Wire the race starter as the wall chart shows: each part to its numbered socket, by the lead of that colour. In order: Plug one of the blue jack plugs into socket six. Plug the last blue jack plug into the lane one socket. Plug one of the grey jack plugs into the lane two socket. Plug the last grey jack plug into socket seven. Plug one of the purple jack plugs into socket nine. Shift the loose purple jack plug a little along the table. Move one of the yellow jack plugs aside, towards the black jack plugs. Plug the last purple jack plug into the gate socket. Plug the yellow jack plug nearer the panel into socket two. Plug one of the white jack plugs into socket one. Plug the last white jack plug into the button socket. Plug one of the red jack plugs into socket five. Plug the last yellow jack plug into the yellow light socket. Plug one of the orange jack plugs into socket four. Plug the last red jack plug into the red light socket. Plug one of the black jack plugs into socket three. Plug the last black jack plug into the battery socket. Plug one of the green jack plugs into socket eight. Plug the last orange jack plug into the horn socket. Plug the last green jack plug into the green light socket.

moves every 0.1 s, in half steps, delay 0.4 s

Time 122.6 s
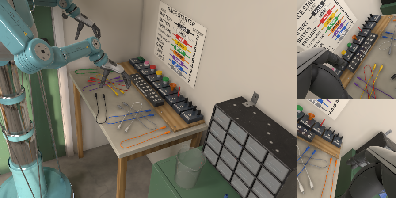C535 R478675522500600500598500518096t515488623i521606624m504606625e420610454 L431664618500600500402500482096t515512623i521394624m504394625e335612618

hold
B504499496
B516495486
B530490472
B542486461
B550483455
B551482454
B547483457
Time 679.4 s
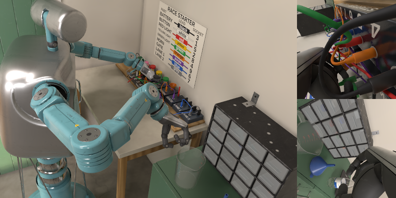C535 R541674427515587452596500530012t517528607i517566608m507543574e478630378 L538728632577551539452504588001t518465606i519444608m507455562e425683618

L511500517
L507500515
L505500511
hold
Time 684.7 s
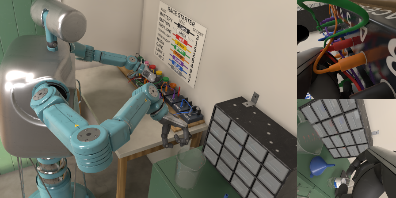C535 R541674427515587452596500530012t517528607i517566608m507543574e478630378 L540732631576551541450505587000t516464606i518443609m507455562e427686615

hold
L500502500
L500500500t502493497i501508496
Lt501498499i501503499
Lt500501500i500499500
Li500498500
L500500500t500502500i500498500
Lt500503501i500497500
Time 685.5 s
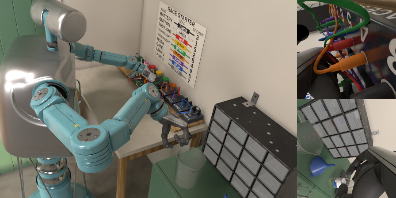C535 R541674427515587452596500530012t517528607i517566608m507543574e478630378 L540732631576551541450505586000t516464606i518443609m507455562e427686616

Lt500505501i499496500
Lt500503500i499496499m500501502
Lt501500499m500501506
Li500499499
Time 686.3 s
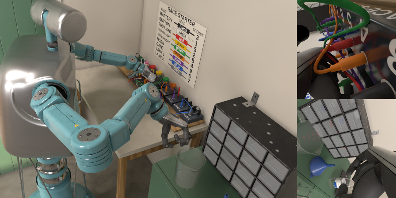C535 R541674427515587452596500530012t517528607i517566608m507543574e478630378 L540732631576551541450505586007t516469606i518437609m507456565e427686616

L500500493t500503500i500497500
L503500493t499508500i499493500
L506502494t500503500i500498500
L506502494t499506500i499494500
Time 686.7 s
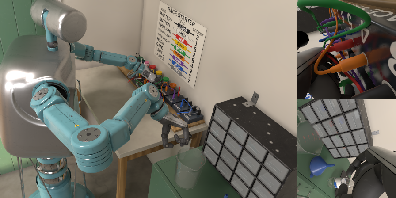C535 R541674427515587452596500530012t517528607i517566608m507543574e478630378 L540732631576551541450505586011t517471606i518435608m507456573e427686616

L504500495
L504498495i499495500
L502500496
L501500497e502494503
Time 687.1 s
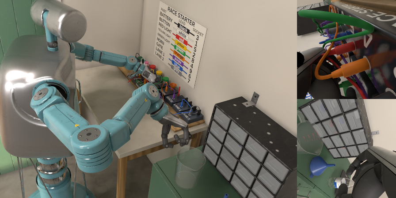C535 R541674427515587452596500530012t517528607i517566608m507543574e478630378 L540732629576551541450505586021t517478606i517429608m507456574e427686616

hold
Lm499500501
hold
L502502499
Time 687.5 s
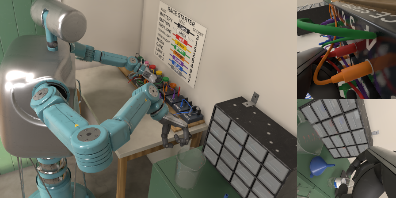C535 R541674427515587452596500530012t517528607i517566608m507543574e478630378 L541732628576551541450505586026t516482606i516424608m507456574e427686615

L503502498
L505502497
L506504498i500500499
L510504501
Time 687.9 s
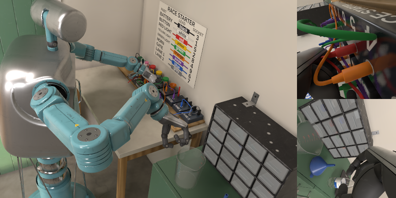C535 R541674427515587452596500530012t517528607i517566608m507543574e478630378 L541732628576551541450505586027t516482606i516424608m506457574e428685616

L512502504m501500500
L510500505
L509500506i500501501
L508500505
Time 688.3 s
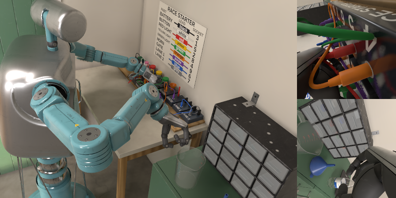C535 R541674427515587452596500530012t517528607i517566608m507543574e478630378 L542733628576551541450505587027t516482606i516424607m506457575e429686615

hold
hold
hold
L497496499m499500500
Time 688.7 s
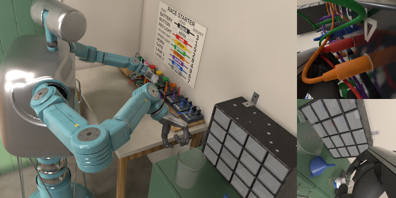C535 R541674427515587452596500530012t517528607i517566608m507543574e478630378 L544733629576551541450505587026t516482606i516424607m507457575e431686614

L495494496i500501500
L492492495501502502500t500499500
L489492498502502503500t500497500i500503500
L487490499501502504500t500498500m500500499
L487488499499502506500t501496499i501504499m501500497
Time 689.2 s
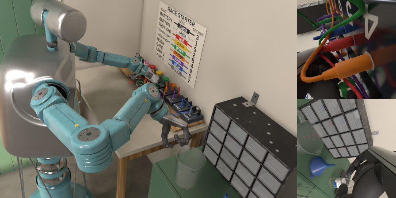C535 R541674427515587452596500530012t517528607i517566608m507543574e478630378 L544733629576551541450505587026t516482606i516425608m506457575e432686614

L488486500500502507500t501497500i501503500m501500500
L491486504502500506500i501505500m500500501
L493488507502500506500t500497500
L495492508501502504500t500497500i500505500
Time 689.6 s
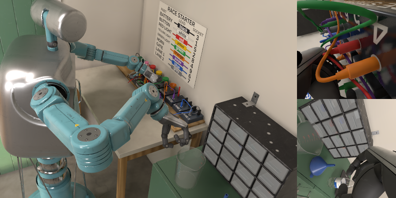C535 R541674427515587452596500530012t517528607i517566608m507543574e478630378 L542731628575552540451503587023t516480606i517428608m506457574e429684616

L499494506t500497500i500503500
L502498503t501497500
Lt501497500
Lt500500499i500502500
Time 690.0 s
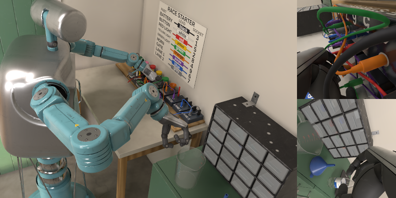C535 R541674427515587452596500530012t517528607i517566608m507543574e478630378 L540729629573555540451500587017t517476606i518433607m506457574e428679619

Lt500498499i501505499m500500498
Lt500501500i500501500m500500501
Lt500498500i500502499m500500499
Lt500499501i499497501m500500501
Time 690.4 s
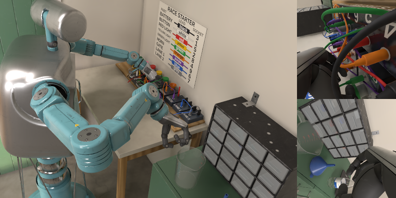C535 R541674427515587452596500530012t517528607i517566608m507543574e478630378 L540728630573556540452500588011t518472606i518435608m506457574e428679620

Lt500498501i500500501
L502500503t500499500i500501500
L503500505t501497498i501505498m500500498
L505500504t500499500i500501500m500499500
L505502504t500497499i500502499m500499500
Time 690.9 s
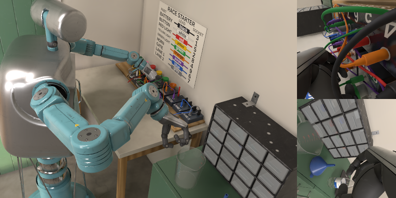C535 R541674427515587452596500530012t517528607i517566608m507543574e478630378 L540728630573556540452500588008t517470606i518438607m506457573e428679620

Lt500499501i500499501m500500502
Lm500500501
hold
Lt500496500i500505500
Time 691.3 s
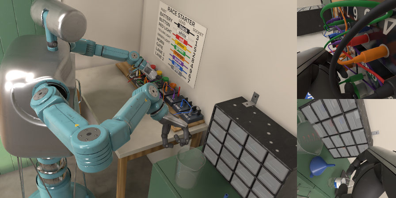C535 R541674427515587452596500530012t517528607i517566608m507543574e478630378 L541728631573556540452500588005t518468605i518440607m506457573e429679619

hold
Lt500496500i501505500
Li501505500
Lt500503500i501505500
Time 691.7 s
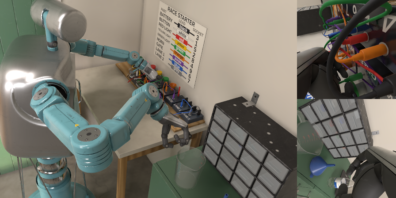C535 R541674427515587452596500530012t517528607i517566608m507543574e478630378 L541728631573556540452500588005t518467606i518439608m506456574e429679619

Lt501497497i501506496m500500499
Lt501489493i502511492m500500497
Lt502483490i503515489
Li503515490m500500497
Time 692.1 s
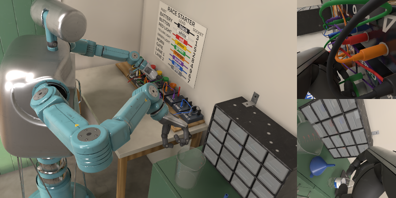C535 R541674427515587452596500530012t517528607i517566608m507543574e478630378 L541728631573556540452500588000t518464607i519444609m506456574e429679619

Lm500500497
Lm500500497
Lm500500497
hold
